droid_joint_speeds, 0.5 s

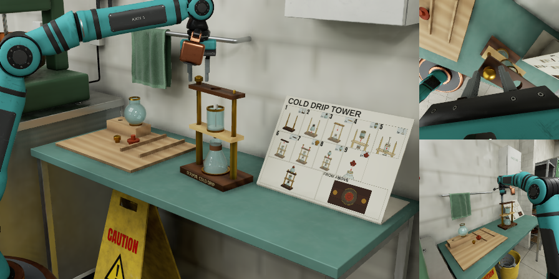R joints 19 14 68 0 98 109, 749 -237 1100, 0 0 -100, 78 -62 0, 41. Camera -262 -1679 1466, 56 77 -31, 81 -59 0

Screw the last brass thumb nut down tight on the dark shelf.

[0.00, 0.01, -0.09, 0.00, 0.08, 0.01, 0.62]
